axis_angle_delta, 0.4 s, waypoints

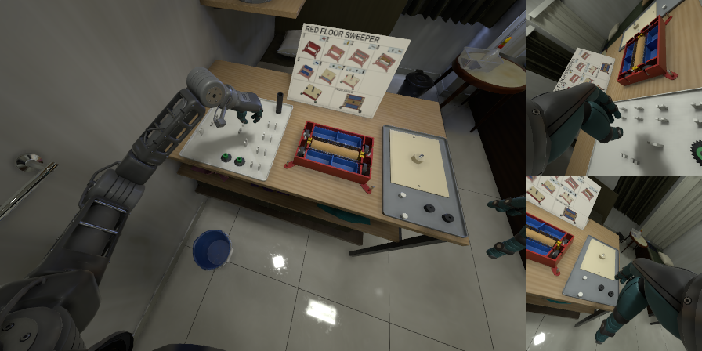R 449 -410 1077, -1 0 -100, 96 -29 -1, 96, tips 15 -12 123, 21 106 124, 4 106 125, -13 107 122. L 663 219 985, 28 14 -95, -63 78 -6, 16, tips 15 -31 125, 24 -62 125, 6 -62 125, -10 -40 66. Base. Head 19 61. Camera 222 21 1445, 45 15 -88, 32 -95 0

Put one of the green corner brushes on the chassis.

right position: 0.0 0.0 0.0; rotation: -0.06 -1.00 -0.04 0.2
left position: 0.0 0.0 0.0; rotation: 0.84 0.53 0.14 0.1; gripper: 1.6; thumb: 0.0 0.0 0.0; index: 0.0 0.0 0.0; middle: 0.0 0.0 0.0; ring: 0.0 0.0 0.0
base: -0.1 -3.6 10.6
